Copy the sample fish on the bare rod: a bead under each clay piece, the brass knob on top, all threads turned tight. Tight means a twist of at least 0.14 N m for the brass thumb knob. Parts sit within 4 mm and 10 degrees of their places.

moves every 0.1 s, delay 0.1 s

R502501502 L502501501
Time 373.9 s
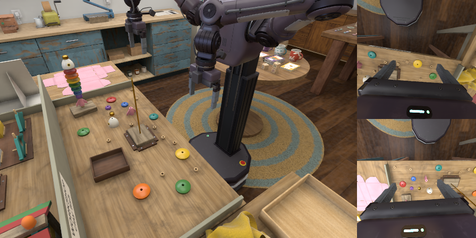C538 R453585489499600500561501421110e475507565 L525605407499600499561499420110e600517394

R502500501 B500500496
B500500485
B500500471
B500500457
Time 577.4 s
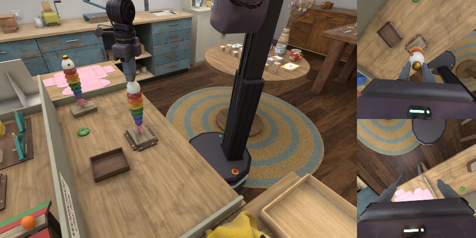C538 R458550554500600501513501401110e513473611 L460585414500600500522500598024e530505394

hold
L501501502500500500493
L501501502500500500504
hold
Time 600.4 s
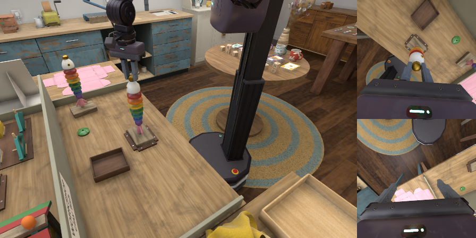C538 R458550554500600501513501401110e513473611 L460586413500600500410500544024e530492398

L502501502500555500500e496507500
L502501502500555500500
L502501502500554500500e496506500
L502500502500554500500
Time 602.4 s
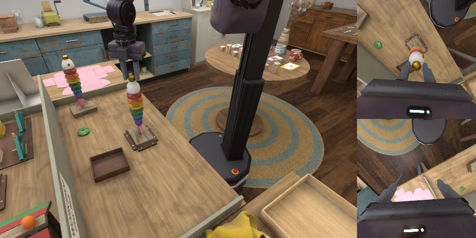C538 R458550554500600501513501401110e513473611 L460586413500600500599500483033e530491399

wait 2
L502501502500478500500
L502501502500455499500
L502501502500447499500
L501500502500447500500
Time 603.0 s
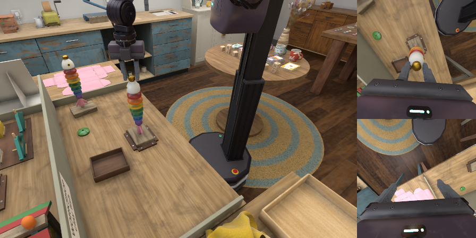C538 R458550554500600501513501401110e513473611 L460586413500600500599500516033e530493398

L502500502500447500500
L502500502499446500500
L502500502499446500500e495508500
L502501502500447500500
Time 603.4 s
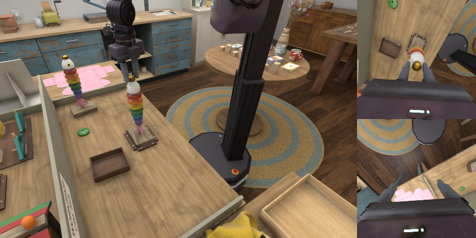C538 R458550554500600501513501401110e513473611 L460586413500600500556500583033e530497396

L501500503500447500500
L502501502500447500500e496506501
L502500502500447500500e497500502
L502500502500447500500
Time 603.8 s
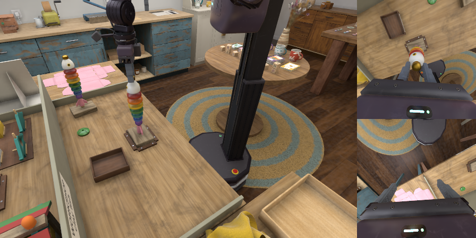C538 R458550554500600501513501401110e513473611 L460586413500600500479500598033e530499395

L502500502500447500500e496504501
L502501502500446500500e496500503
L501500502499446500500
L501500502499447500500e495504502
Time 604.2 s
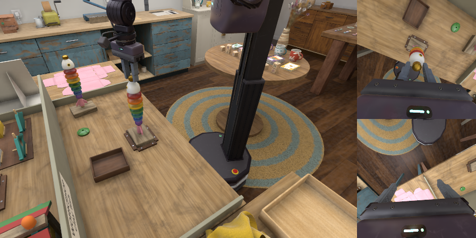C538 R458550554500600501513501401110e513473611 L460586413500600501414500552033e530499395

L502500502500447500500e496500502
L502500502500447500500
L502500502500447500500e496505501
L502501502500446500500e496500503
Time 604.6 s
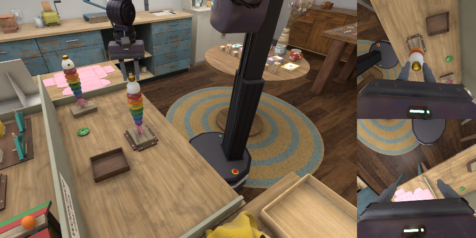C538 R458550554500600501513501401110e513473611 L460586413500600500403500474033e530499395

L502500502500446500500
L502500502500447500500e496505501
L502501502500447500500e496502502
L501500502500450500500
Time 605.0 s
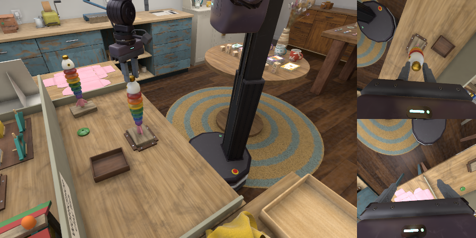C538 R458550554500600501513501401110e513473611 L460586413500600500453500412033e530499395

L501500502500469500500
L502501502500489500500e497500502
hold
L502499503500500500486
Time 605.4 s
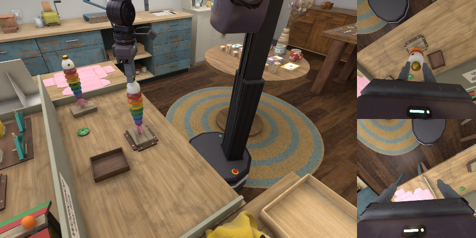C538 R458550554500600501513501401110e513473611 L460586413500600500499500400033e530499395

hold
L501500502
hold
hold
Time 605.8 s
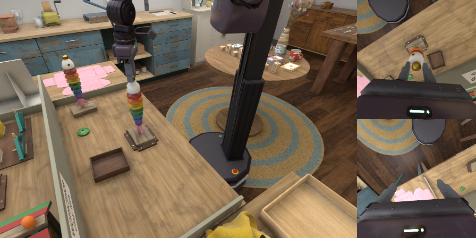C538 R458550554500600501513501401110e513473611 L460586413500600500499500400029e530499395

hold
hold
L502501502500500500494
hold
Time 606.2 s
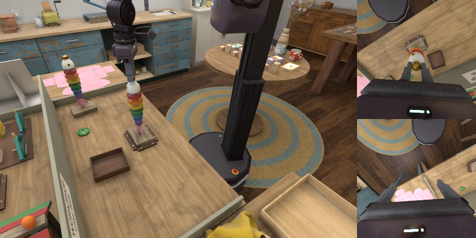C538 R458550554500600501513501401110e513473611 L460586413500600500499500400024e530499396

hold
L502501502500523500500
L502501502500546500500
L502501502500553500500
